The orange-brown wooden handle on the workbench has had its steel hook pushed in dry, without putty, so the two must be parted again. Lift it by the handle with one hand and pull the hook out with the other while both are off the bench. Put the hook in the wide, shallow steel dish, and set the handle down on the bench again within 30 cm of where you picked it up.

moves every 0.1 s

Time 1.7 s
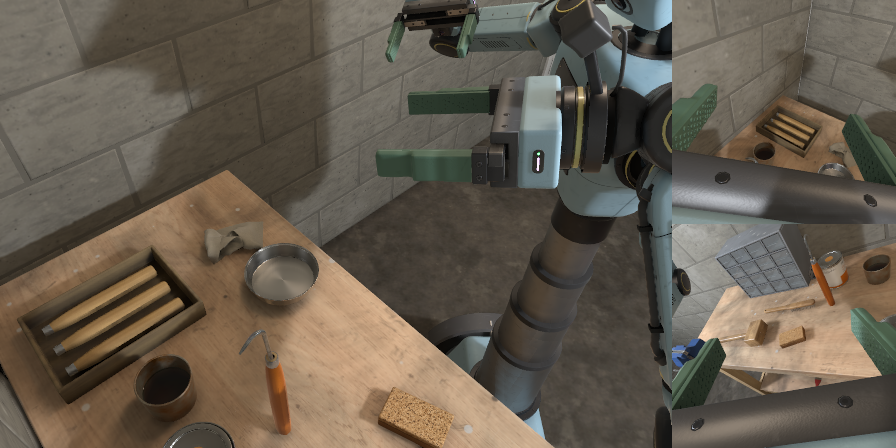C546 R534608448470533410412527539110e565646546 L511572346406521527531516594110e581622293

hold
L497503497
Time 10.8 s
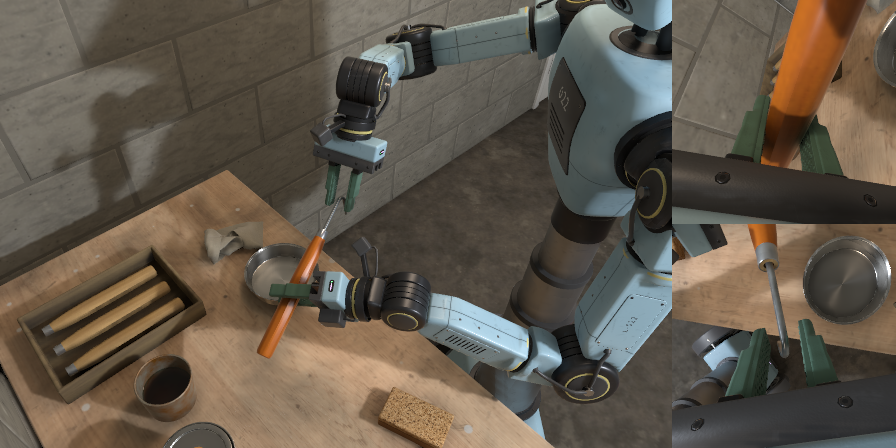C546 R499665418483592465410500544027e536637503 L473679384406523525530591529026e594692358

R498512496
R499505498
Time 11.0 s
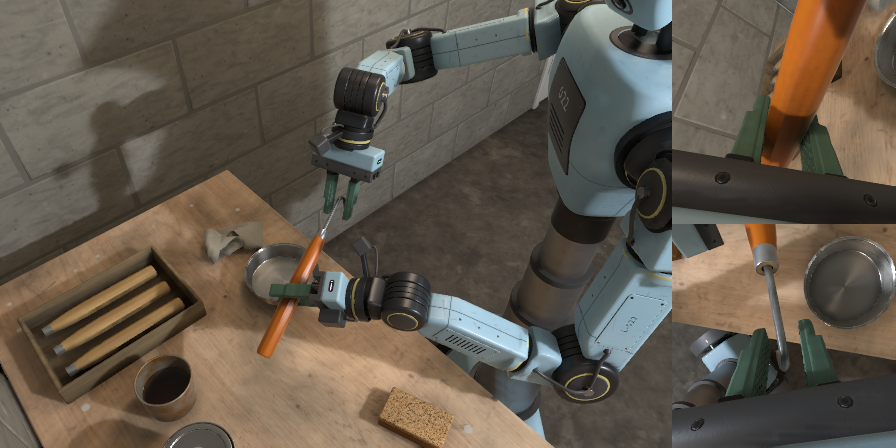C546 R498668417483592465410500544027e536638502 L473679384406523525530591529026e594692358

hold
hold
R500500500499500500474
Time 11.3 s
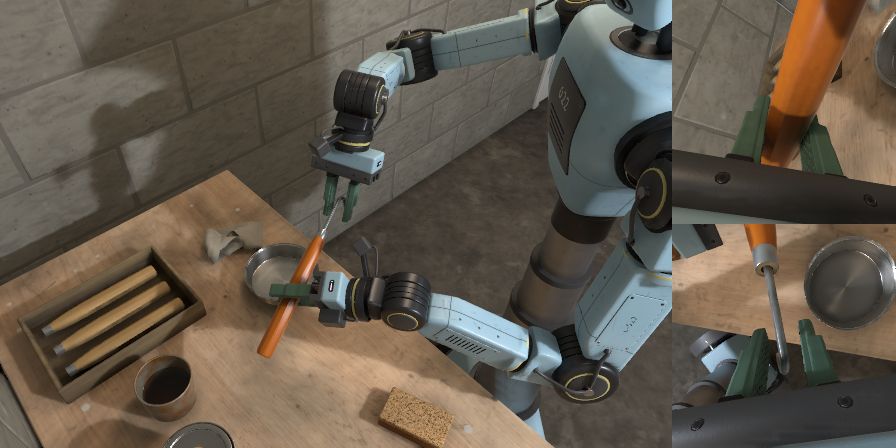C546 R498669417483592465410500544027e536639502 L473679384406523525530591529026e594692358

hold
hold
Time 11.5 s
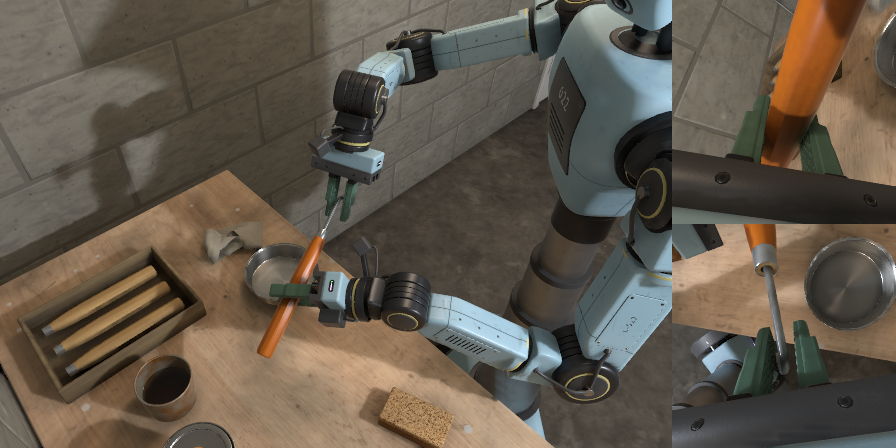C546 R498669417483592465410500544011e536639502 L473679384406523525530591529026e594692358

hold
hold
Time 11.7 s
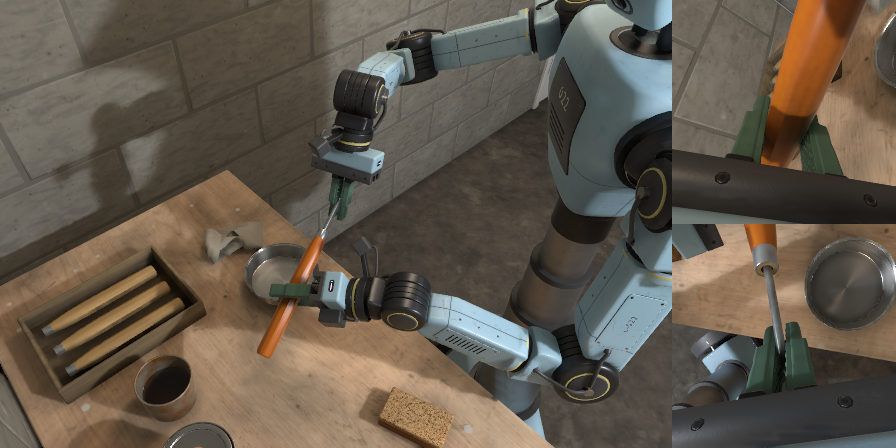C546 R498669417483592464410500544006e536639502 L473679384406523525530591529026e594692358

hold
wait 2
R502498503
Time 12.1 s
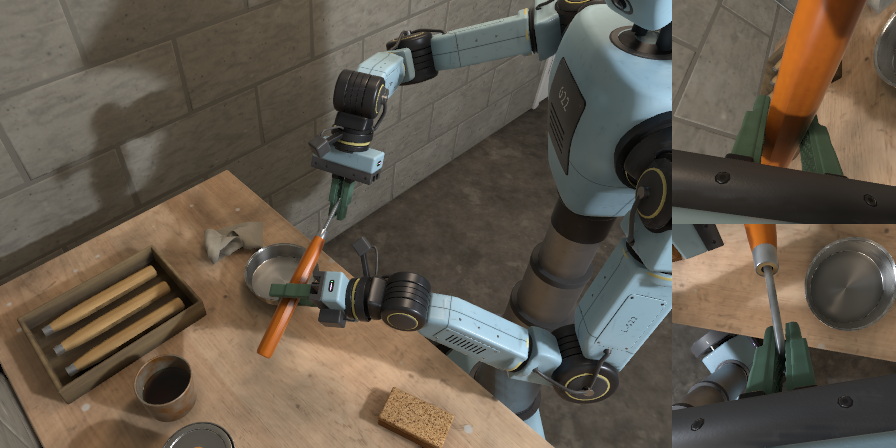C546 R498669417483592465410500544006e536639502 L473679384406523525530591529026e594692358

R504496507
R507493514
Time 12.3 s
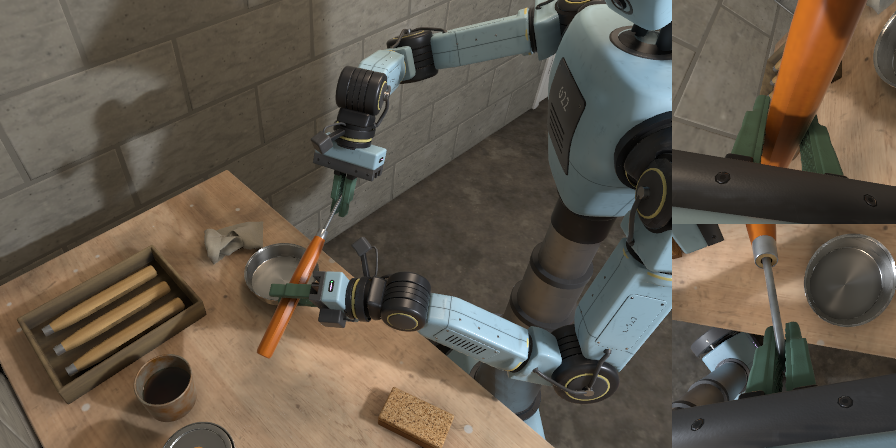C546 R499668419483592464410500544006e536639504 L473679384406523525530591529026e594692358

R510490521
R512487525
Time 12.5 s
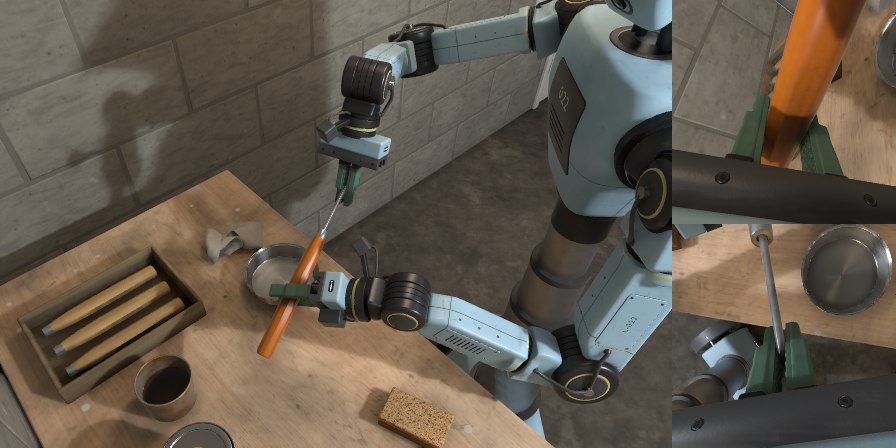C546 R502665424483592465410500544006e537638508 L473679384406523525530591529026e594692358

R513487526
R511490520
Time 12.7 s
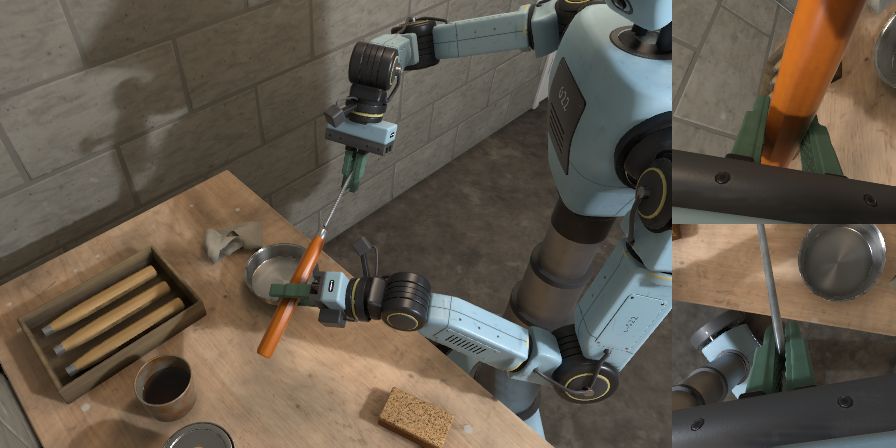C546 R504662430483592464410500544006e539638514 L473679384406523525530591529026e594692358

R507494513
R503497506
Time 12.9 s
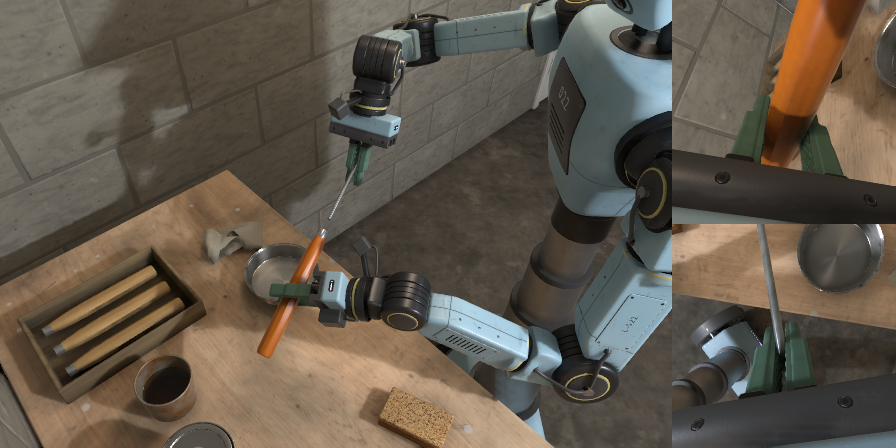C546 R506661432483592464410500544006e540637517 L473679384406523525530591529026e594692358

hold
hold
R498502500500501500500 L500499497502499500500
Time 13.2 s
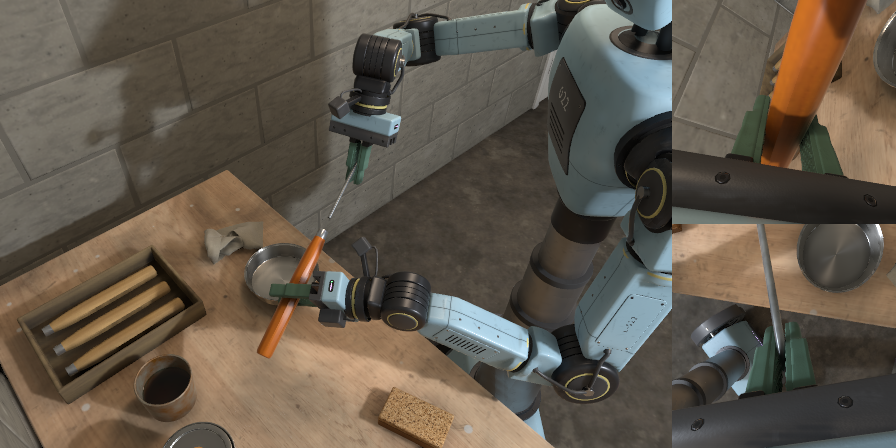C546 R506661432483592465410500544006e540637517 L473679384406523525530591529026e594692358

R496505499500503500500 L499499494505498499500
R493509498500504501500 L499499489509497498500
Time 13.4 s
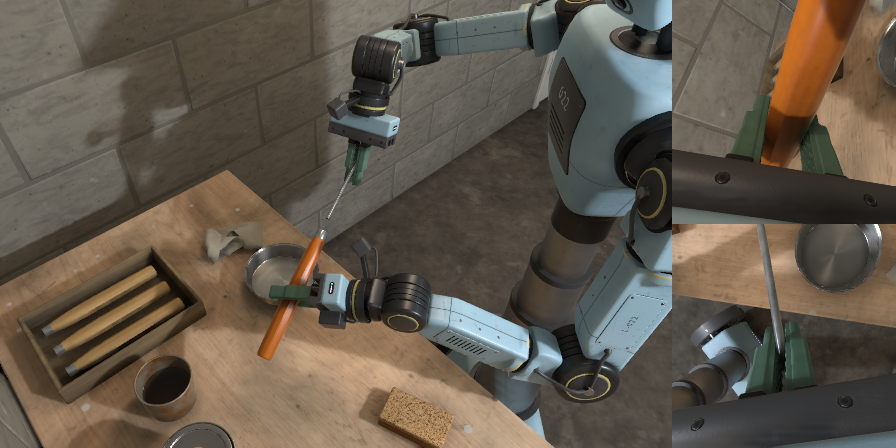C546 R505662432482592465411501546006e540638517 L473679383406523524530590532026e594692358

R491511498500505501500 L498499485513495497500
R490513497500506501500 L498499483515494497500
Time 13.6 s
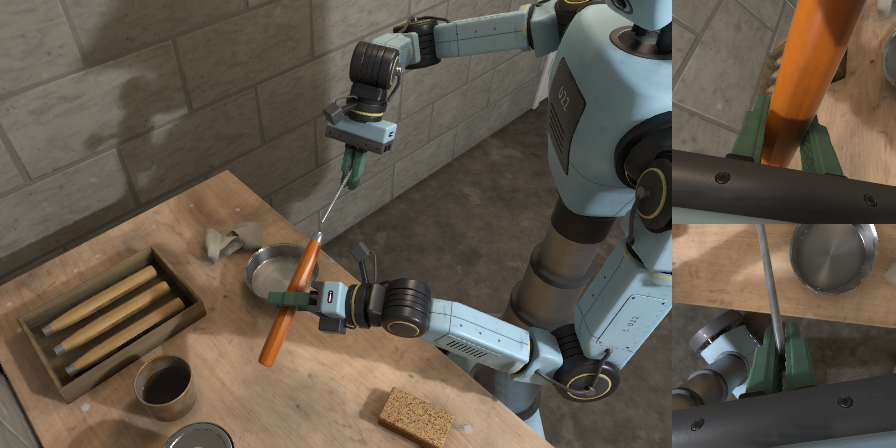C546 R503665431481592466413500549006e540639516 L473679380405523523531585542026e594692359

R489514497499506501500 L498498482515493497500
R488515498499506501500 L498498482516493496500
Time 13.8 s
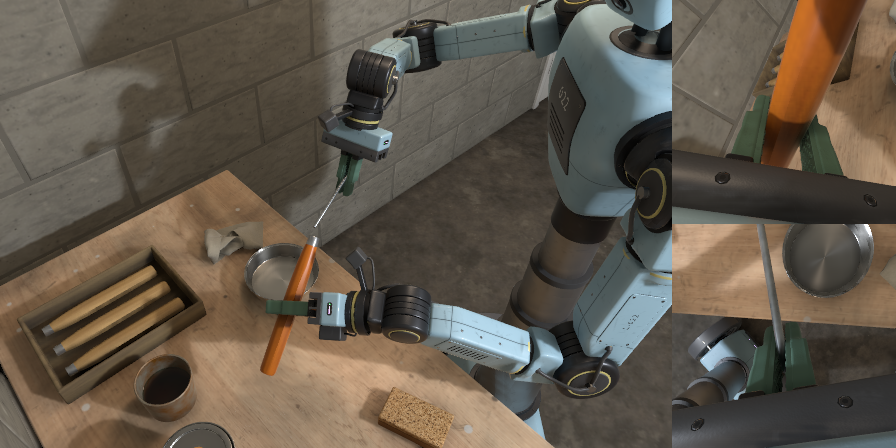C546 R500668431478592466415500553006e540640515 L472678376405522521530579553026e595692361

R488514498500506500500 L498498482516494496500
R489514497500506500500 L498499482516494497500
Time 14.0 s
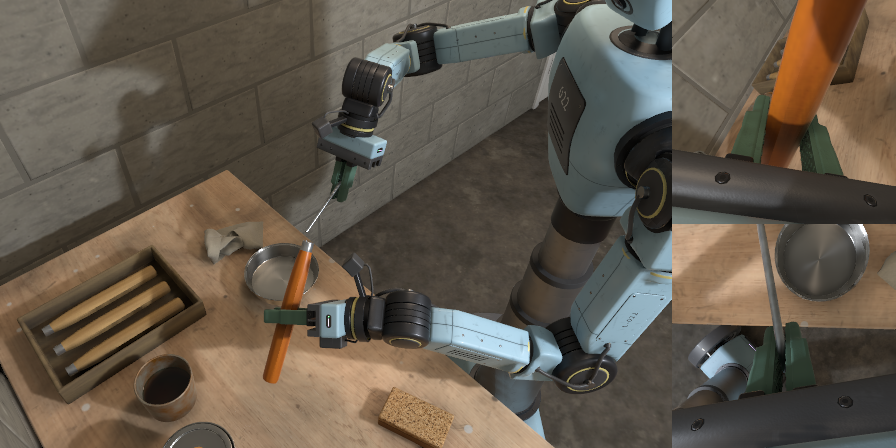C546 R498671430477592467418500557006e540641514 L472678372405522520530571564026e594692362

R488514497499506501500 L498499481516494497500
R489514498499506501500 L497498482515494496500
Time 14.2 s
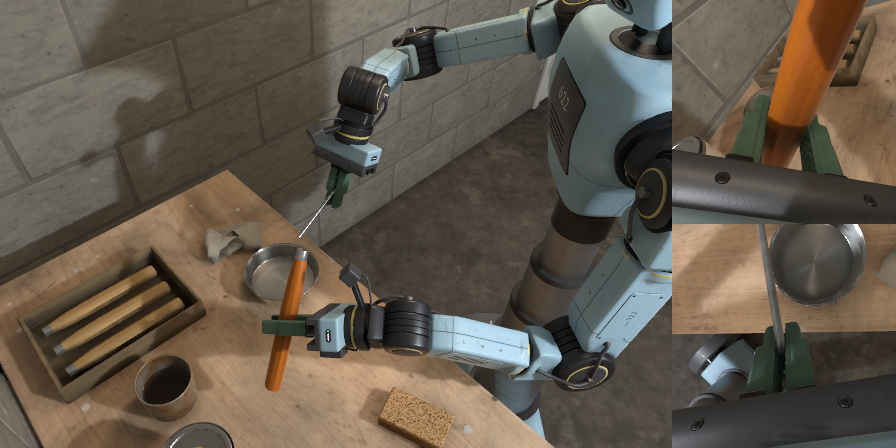C546 R495674429475591468420500561006e540643513 L471678367404522518528562573026e594692363

R489514498500506501500 L497497482515493496500
R488514497500507501500 L498498482516493496500
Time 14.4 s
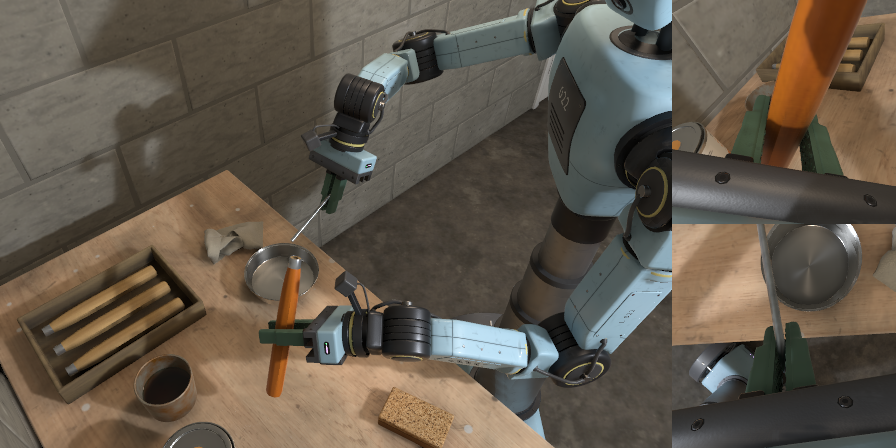C546 R493677429473591469423500564006e540644511 L471677363404523516526552582026e592692365

R488514497499507501500 L498499482516494497500
R489514498499506501500 L498499482516494497500
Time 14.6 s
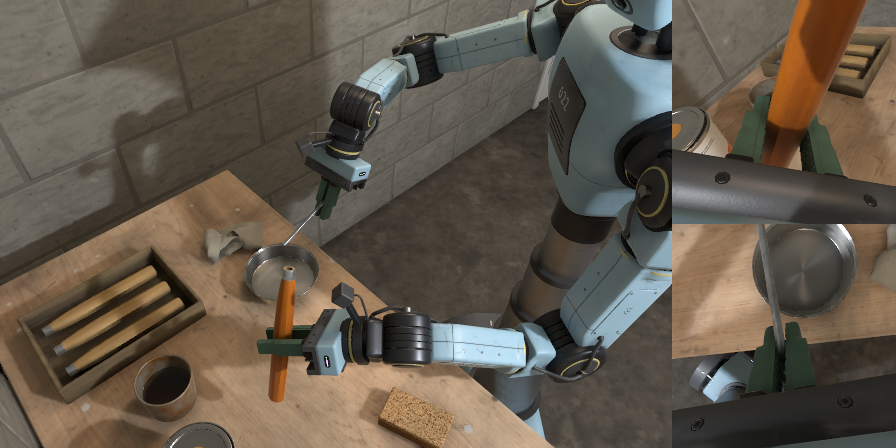C546 R490680428471591469427500568006e541645510 L470677359404524515524540588026e591692367

R489515498500506500500 L498499481515493496500
R489514498500506500500 L498499482515493496500
